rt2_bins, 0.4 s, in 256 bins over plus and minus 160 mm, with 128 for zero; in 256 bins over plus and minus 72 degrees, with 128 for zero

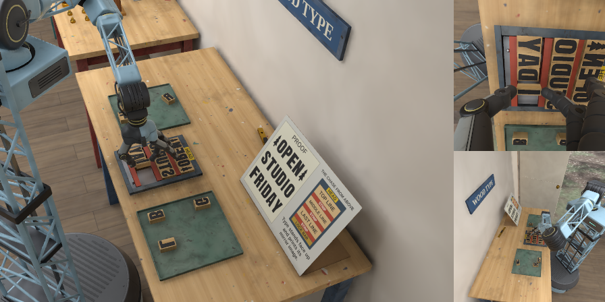R 293 -239 932, 2 -1 -100, 79 -61 2, 47, tips 0 -37 176, 30 111 167, 0 34 178, -30 111 167. Base. Camera -603 -1003 2139, 64 31 -71, 49 -87 5

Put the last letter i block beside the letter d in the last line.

0 127 128 117 128 127 128 200 128 128 128 128 128 128 128 128 128 128 128 128 128 128 128
